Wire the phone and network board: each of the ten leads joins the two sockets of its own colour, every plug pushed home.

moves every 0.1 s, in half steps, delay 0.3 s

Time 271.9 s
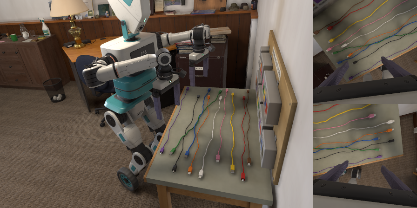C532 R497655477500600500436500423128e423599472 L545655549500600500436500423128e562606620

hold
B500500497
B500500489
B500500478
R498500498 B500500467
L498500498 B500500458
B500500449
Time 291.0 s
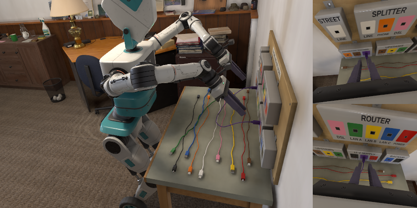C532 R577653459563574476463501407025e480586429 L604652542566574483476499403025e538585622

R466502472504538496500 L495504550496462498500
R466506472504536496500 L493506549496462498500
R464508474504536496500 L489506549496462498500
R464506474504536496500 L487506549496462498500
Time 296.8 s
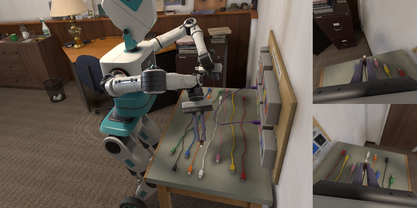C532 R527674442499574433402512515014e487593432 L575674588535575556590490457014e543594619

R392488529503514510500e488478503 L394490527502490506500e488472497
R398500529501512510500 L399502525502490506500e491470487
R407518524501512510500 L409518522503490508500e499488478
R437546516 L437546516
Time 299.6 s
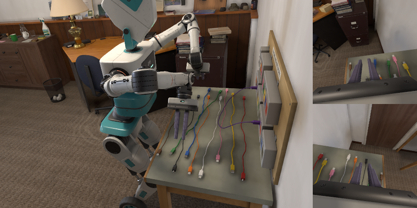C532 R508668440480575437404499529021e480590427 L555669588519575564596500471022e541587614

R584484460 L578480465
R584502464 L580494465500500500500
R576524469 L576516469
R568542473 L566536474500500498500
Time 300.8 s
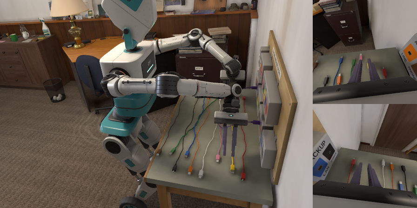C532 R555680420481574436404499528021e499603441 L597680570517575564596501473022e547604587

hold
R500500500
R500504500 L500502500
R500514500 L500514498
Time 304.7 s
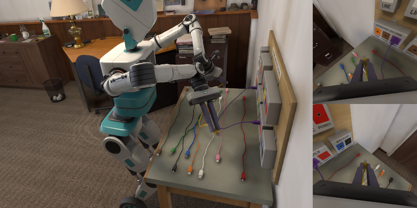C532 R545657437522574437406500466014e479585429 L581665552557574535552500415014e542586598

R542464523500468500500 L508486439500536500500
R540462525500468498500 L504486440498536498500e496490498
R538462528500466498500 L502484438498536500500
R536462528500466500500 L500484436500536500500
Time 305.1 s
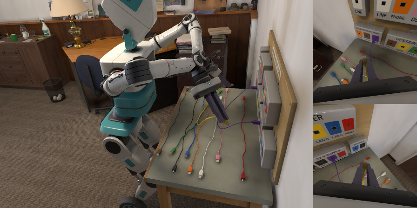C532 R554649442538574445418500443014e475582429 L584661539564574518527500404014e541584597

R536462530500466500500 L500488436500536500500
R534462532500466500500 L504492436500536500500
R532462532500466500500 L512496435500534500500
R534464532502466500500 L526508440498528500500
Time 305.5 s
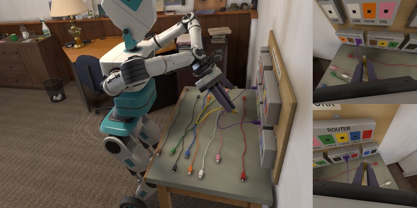C532 R564639448552574458438500422014e472580427 L585658523567574497495500400014e541583596

R538468530502468500500 L541520449498520500500
R549478517500476500500 L550528467500510500500
R558488502500486498500 L551530479
R557498490500492498500 L549528485498502498500
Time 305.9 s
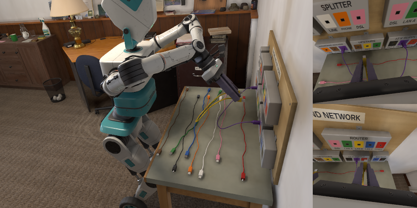C532 R571632455560574472457500410014e471580427 L587658510565574483474500403014e542586594

R547502487 L541524487
R526502492 L524514492
R508500497
hold
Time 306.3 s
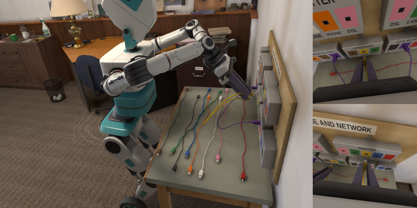C532 R582629456564574480469500405014e476582429 L599664504564574480469500405014e544593590

hold
hold
hold
hold
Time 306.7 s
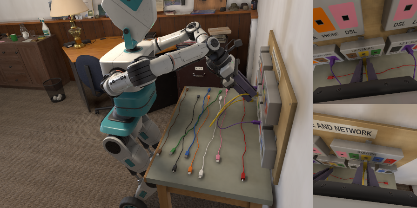C532 R586629455564574480470500405014e478583430 L601666503564574479469500405014e545595588

hold
hold
hold
hold
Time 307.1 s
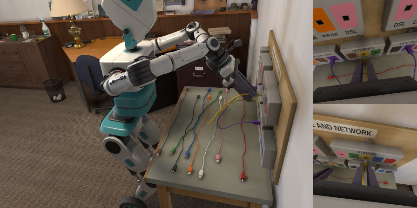C532 R586629455564574480470500405014e478583430 L602666503564574479469500405014e545595588

R504500500 L504500500
R508498497500502502500 L508500497
R510500497 L510502495
R510500497500500500500 L510500497
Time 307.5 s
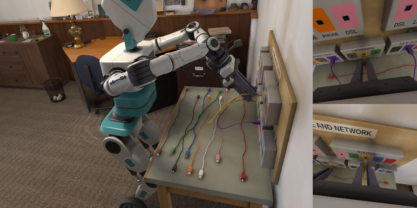C532 R586629455564574480470500405014e478583430 L602666503564574479469500405014e545595588

R510500497 L510500497
R510500497 L510500497
R510500497 L510500497
R512500497e505496508 L512500495
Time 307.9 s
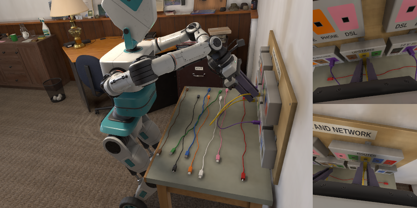C532 R588629454563575479469500405014e480583431 L604666503564574479469500405014e545595588

R514500495 L514500495500498500500
R516500495 L516500495
R516500493 L518500495
R520500493 L522500495
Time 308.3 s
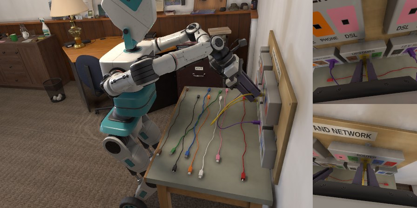C532 R589629454563575480469500405014e481583432 L605666502564574479469500405014e545596587

R524500492 L524500494
R525500490 L528500492
R527500490 L530502492
R527500490 L530502492
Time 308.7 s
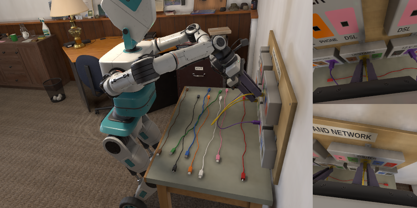C532 R590629453562576480469500405014e483583433 L606666502562576480470500405014e545597585

L530500492
hold
hold
R514500495 L516502497
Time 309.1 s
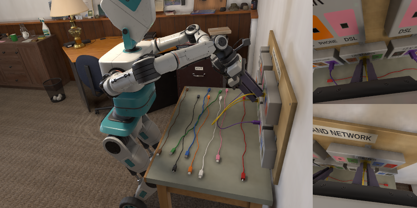C532 R591629453562576480469500405014e483583434 L607666502562576481470500405014e545598584

R504500498498500494511 L506502500498502494511
R502500498 L504500500
L504500500
hold
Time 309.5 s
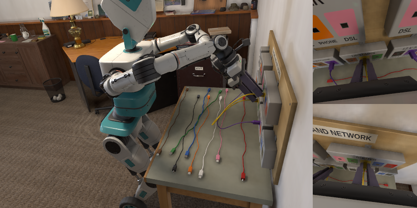C532 R591629453562576480469500405014e483583433 L607666502563575480470500405014e545597585

hold
hold
R496498502 L496496500
R474480508 L474476508
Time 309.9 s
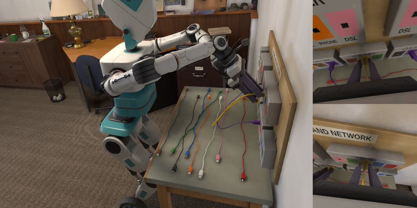C532 R592629453563575479469500405025e482583433 L607666502564574479469500405025e545597586

R453460513 L453454515500498500500
R435448514500506500500 L437440524e484446527
R430452509502514500500 L434438532500494500500
R441472494500524500500 L439444548500484500500
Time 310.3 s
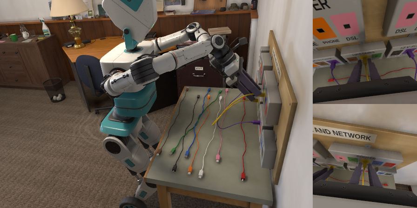C532 R588626454563574479469500405025e480582432 L603662503564574479469500405025e544595587

R455494481500532502497 L446454562502472502500
R464510476500534502500e497480512 L456468567502466502500
R470518474500534500500e501484514 L464478569500464502500
R474524474500534500500 L467482570500464502500
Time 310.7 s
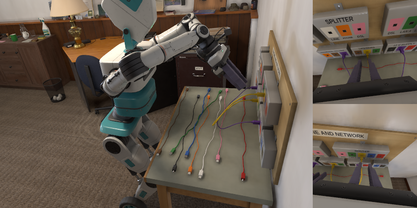C532 R573618454559574469453500411025e472576431 L588648514566574487481500402025e539581595

R476532474500534502500 L469484570502464500500
R478540473500534502500 L471486570502464500500
R480544473500534500500 L475490570500462502500
R480546477498534500500 L480494567500462502500
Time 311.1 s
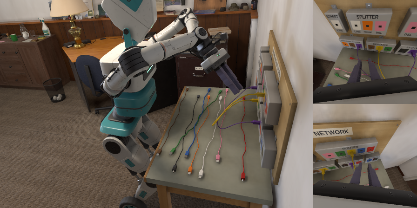C532 R568622449551574456435500424022e473574433 L581644527567574502504500400025e537577598

R479546479498534500500 L486498567502464500500
R477542480500534500500 L492504567502464500500
R475540482500534500500 L498508566500464500500e499496510
R471536486500534500500 L504512564500464500500e501500510
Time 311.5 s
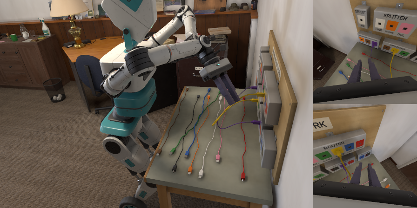C532 R563632443537574444417500444022e477575435 L576642542564574521532500405025e535573601

R467534488500534500500 L508516564500464502497e505508510
R465532488502534502500 L512520561500464502500
R465530490500534502500 L516522559500466500500
R466532494500534500500 L520524557502466500500
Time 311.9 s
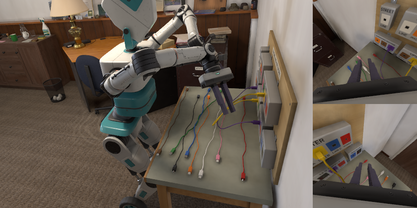C532 R557640439522574436405500468022e482577438 L576644557555574538556500417025e534573603

R466534496500534500500 L522526557502464500500
R466536498500532500500 L520528555500464500500
R468542500500532500500 L520532553500466498500
R472552500500534500500e525524510 L523544547500466498500
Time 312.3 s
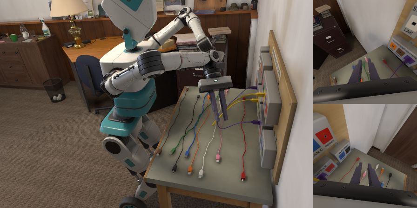C532 R549647437504574433400500494022e486580440 L580649570543574552577500436022e537577606

R478564499500534502500e527530512 L527556540500468500500
R490574499500526500500 L528568528500476500500
R502578496500516500500 L527576514500486500500
R514578495 L526580500500494500500
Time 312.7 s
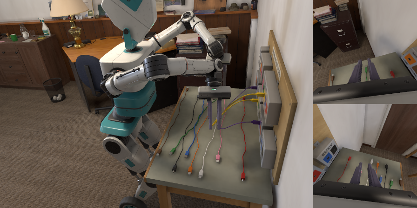C532 R542658437487574434402500520022e491584441 L585658581527574561591500459022e540583607

R522576493 L526578494
R522566495 L522568493
R518552495502500498500 L518554493
R510528497 L510530495
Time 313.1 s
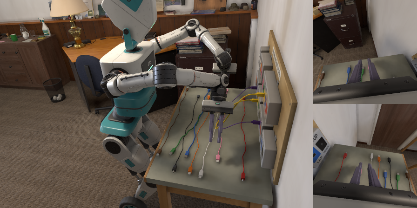C532 R543675436479574436405500531022e498594444 L591675584520574564595501469022e545593603

R502508500
L500500500
hold
hold
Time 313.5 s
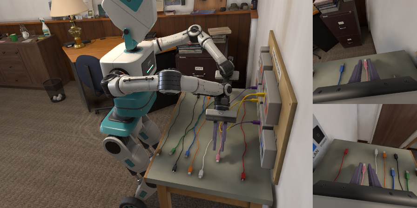C532 R546685435479574437405500531022e501601445 L594685583521574564595501469022e547601599

R502514500 L500512500e500498494
R502528500 L498528500e503512492
R500534498 L500534500e506528500
R500532500 L500532500e506534506
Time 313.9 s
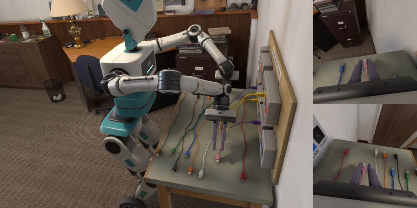C532 R546685436480575437405500531022e501601445 L594685583521574563595500468022e547601599

R500528500 L500528502
R500524500 L500524500
R500514500 L500514500
hold
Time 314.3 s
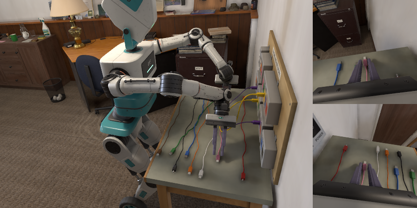C532 R546692435480574436405500531022e503605446 L594692583521574564595500468022e548606599

hold
R500500500500500500478 L500500500500500500478
hold
hold
hold
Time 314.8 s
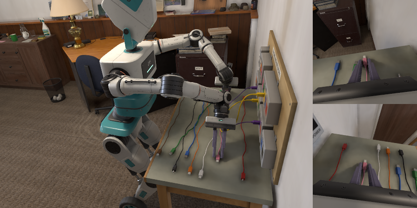C532 R546694435480575436405500531022e503607446 L594694583521574564595500468022e549608598

hold
hold
hold
hold
